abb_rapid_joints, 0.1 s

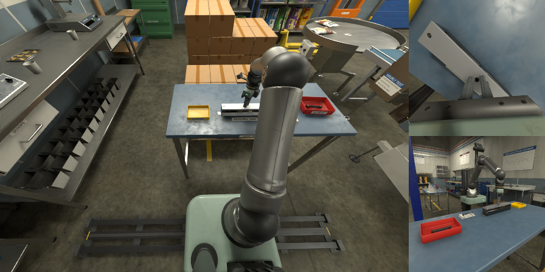R joints 10 40 -2 81 1 60 118, 628 -119 77, 0 0 -100, 77 -64 0, 16. Torso joints 491. Base. Camera 5 148 632, 58 -1 -81, -2 -100 0
MoveAbsJ [10.3,39.6,-1.8,80.9,1.5,59.7,117.6], vmax, fine, tool0;
g_MoveTo 16.2;
Set_torso [491.1];
Set_base [0.0,0.0,0.0];

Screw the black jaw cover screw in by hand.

MoveAbsJ [14.1,39.7,4.2,80.9,-3.0,59.8,92.6], vmax, fine, tool0;
